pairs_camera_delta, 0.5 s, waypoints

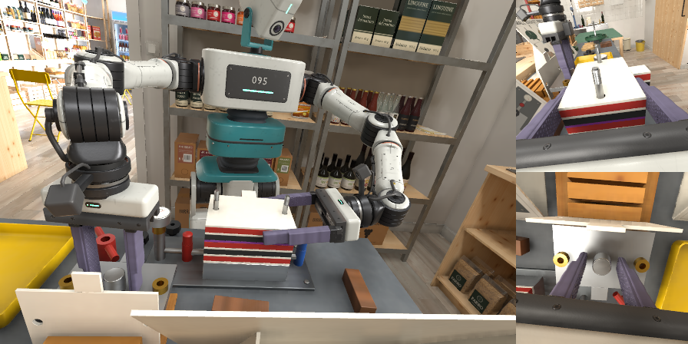R -222 169 401, -12 91 39, -99 -11 -5, 52. L 16 94 519, -100 8 -5, -8 -40 91, 110. Base. Camera 1265, 12 -91 -39

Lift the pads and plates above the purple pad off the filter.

R: position x=+2 y=-8 z=-3 | L: position x=+6 y=-37 z=-16 rotation rx=-0.1 ry=+0.0 rz=+0.0 grip=-10 | base forward=+0 left=+0 turn_left=+0.0
